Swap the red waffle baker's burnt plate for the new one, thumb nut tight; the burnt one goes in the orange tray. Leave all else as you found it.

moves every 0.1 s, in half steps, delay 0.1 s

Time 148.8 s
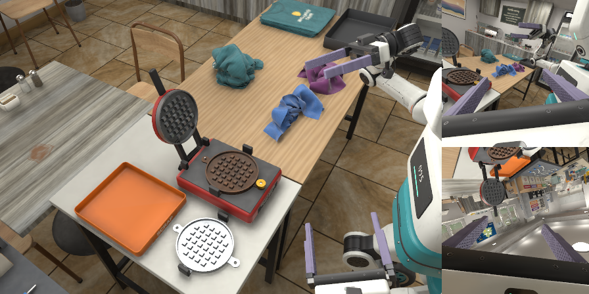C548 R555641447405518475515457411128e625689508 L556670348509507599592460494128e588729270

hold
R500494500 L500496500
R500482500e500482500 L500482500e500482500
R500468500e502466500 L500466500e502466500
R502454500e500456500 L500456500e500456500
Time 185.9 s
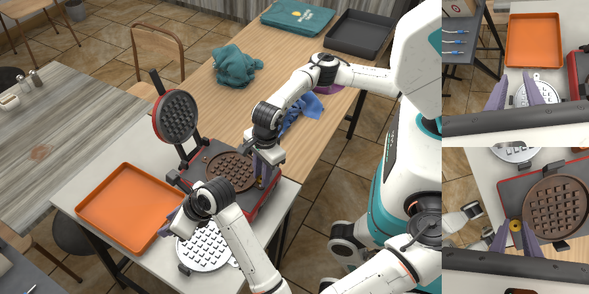C548 R519713410498600500444498583028e567655470 L454698362447582522538500593036e529682298

R517494521498514521500
R519500525497516525500
R520502526498516527500
R520502528499516527500
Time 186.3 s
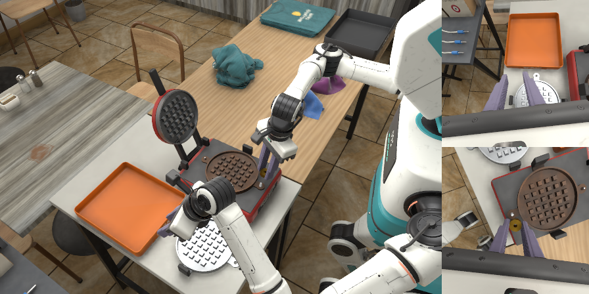C548 R523711415480598500455491589028e573655482 L454698362447582522538500592036e529682298

R520500528499516527500
R520500526498516527500
R520500526499516525500
R519500525499514523500
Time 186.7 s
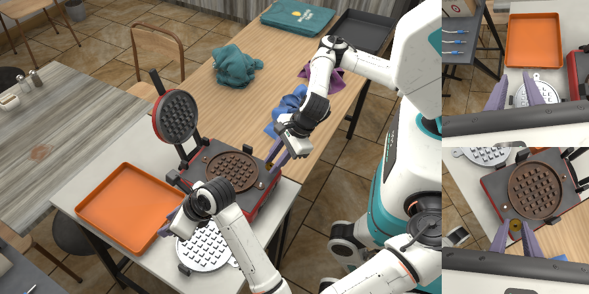C548 R527712421459591503469483594028e579655491 L454698362447582522538500592036e529682298

R517498523498512521500
R514500518499510515500
R508500511500506510500
hold
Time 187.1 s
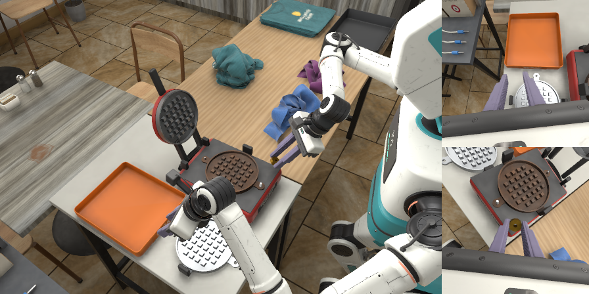C548 R531711426447585506480481596028e582656495 L454698362447582522538500592036e529682298

hold
hold
R500498500 L508502507500502500500
L516504517
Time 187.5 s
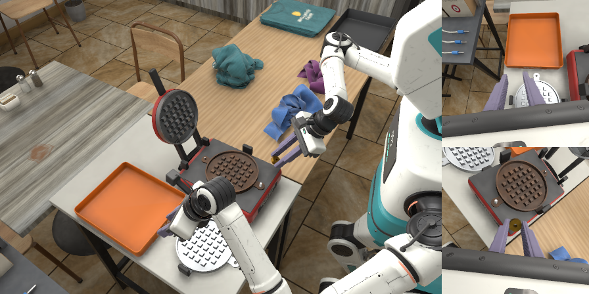C548 R531711426446584507481480596028e582656495 L454698362447582522538500592036e530682298

L529510533500504502500
L542514546503506504500
L553516556503508504500
L558516563501510504500
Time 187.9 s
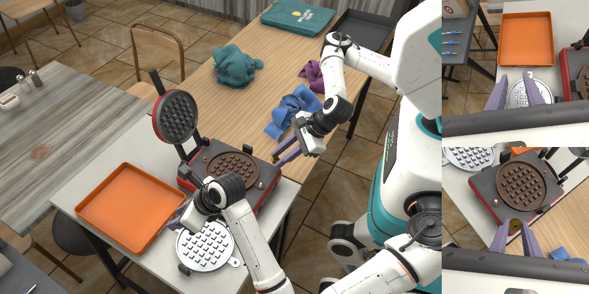C548 R531711426446584507481480596028e582656495 L461700370446581525542500591036e530685299

L561518567501510504500
L561520567503510504500
L561520567503510504500
L561518567502510502500
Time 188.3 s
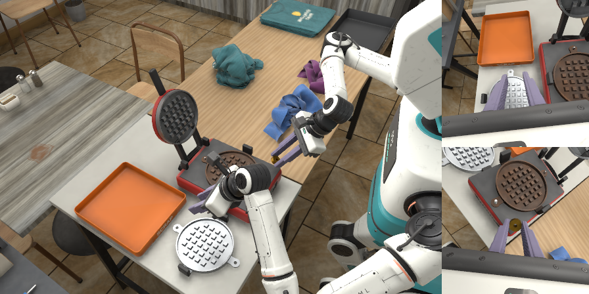C548 R531711426446584507481480596028e582656495 L475704385446578530548500588036e530690304

L556514560502508502500
L548514551502508502500
L532512536500506502500
L519506521
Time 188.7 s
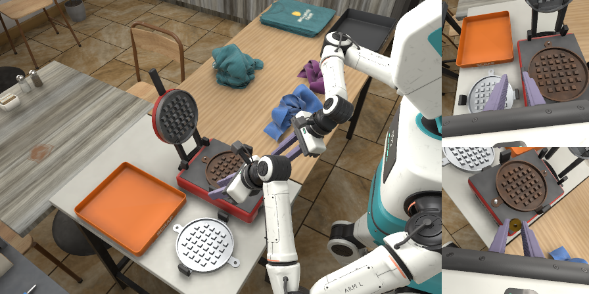C548 R531711426446584507481480596028e582656495 L487707398446577534554500584036e529693310

L508502511
L503500504502502500500
hold
L500500498500500500500
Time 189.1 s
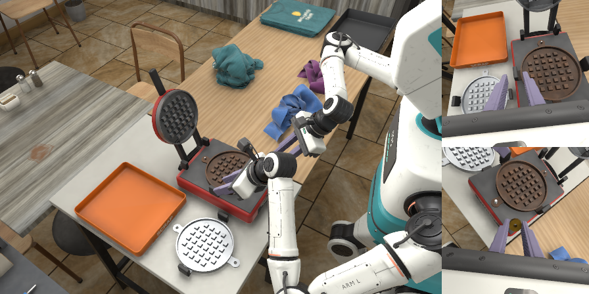C548 R531711426446584507481480596028e582656495 L488708399446577535555500584036e529694311

L498502500
L493510506
L488520509
L480530512
